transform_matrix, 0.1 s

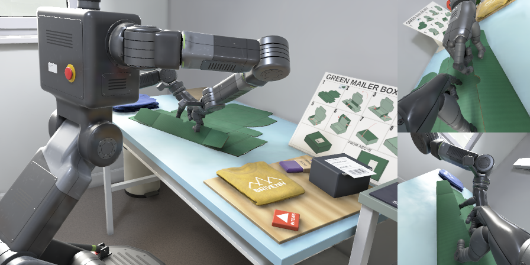R 402 -39 800, 15 30 -94, 43 84 34, 25, tips 17 20 107, 16 76 107, 6 44 74, -10 40 66, -22 39 60. L 462 31 773, 2 0 -100, -34 94 0, 72, tips 11 12 122, 15 -105 124, 6 -44 75, -10 -40 67, -22 -39 60. Base. Camera -557 -943 1253, 70 63 -34, 68 -73 4
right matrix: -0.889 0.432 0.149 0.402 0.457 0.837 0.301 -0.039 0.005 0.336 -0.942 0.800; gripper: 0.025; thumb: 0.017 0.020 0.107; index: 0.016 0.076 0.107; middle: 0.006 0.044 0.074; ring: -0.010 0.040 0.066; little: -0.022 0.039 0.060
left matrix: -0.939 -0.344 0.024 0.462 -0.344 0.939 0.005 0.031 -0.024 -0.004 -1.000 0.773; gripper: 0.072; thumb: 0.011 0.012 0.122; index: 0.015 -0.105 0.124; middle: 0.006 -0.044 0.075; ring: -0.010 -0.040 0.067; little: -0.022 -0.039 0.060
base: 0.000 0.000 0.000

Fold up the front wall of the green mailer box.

right matrix: -0.889 0.431 0.153 0.406 0.458 0.835 0.305 -0.042 0.004 0.341 -0.940 0.792; gripper: 0.034; thumb: 0.012 0.008 0.106; index: 0.016 0.076 0.108; little: -0.021 0.039 0.059
left matrix: -0.940 -0.342 0.000 0.455 -0.342 0.940 0.013 0.034 -0.005 0.012 -1.000 0.754; gripper: 0.057; thumb: 0.020 0.008 0.123; index: 0.019 -0.092 0.128; ring: -0.010 -0.040 0.066; little: -0.021 -0.039 0.060
